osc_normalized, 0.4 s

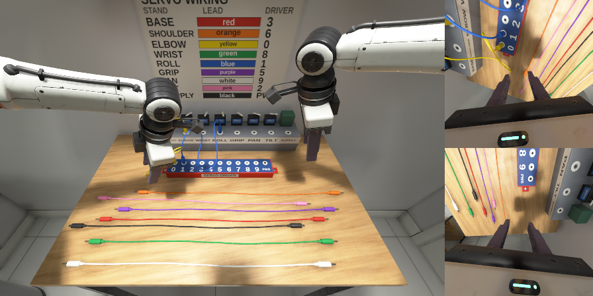R 503 -238 945, 5 -28 -96, 98 -15 9, 50. L 469 202 888, 10 37 -92, -88 -40 -25, 50. Base. Head 0 46. Camera 151 0 1305, 70 0 -72, 0 -100 0

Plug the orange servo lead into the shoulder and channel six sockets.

[-0.172, -0.285, -0.191, -0.339, 0.076, 0.088, 0.21, -0.056, 0.090, -0.083, 0.291, 0.241, -0.241, 0.22, 0.000, 0.000, 0.000, 0.000, 0.000]
